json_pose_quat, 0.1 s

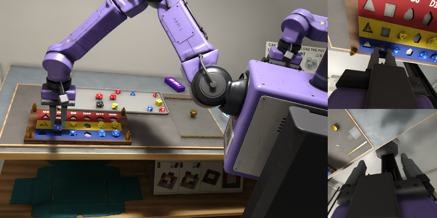R 357 20 1114, 0 0 -100, 0 -100 0, 94. L 139 664 919, 0 -1 -100, 36 -93 1, 20. Base. Camera -661 319 1519, 86 3 -50, 15 -97 19
{"right": {"position": [0.357, 0.020, 1.114], "rotation": [0.000, -1.000, 0.000, 0.001], "gripper": 0.094}, "left": {"position": [0.139, 0.664, 0.919], "rotation": [0.003, 0.983, 0.184, 0.000], "gripper": 0.020}, "base": [0.000, 0.000, 0.000]}

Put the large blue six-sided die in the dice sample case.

{"right": {"position": [0.357, 0.019, 1.114]}, "left": {"position": [0.138, 0.663, 0.913], "rotation": [0.001, 0.983, 0.184, -0.001], "gripper": 0.015}}
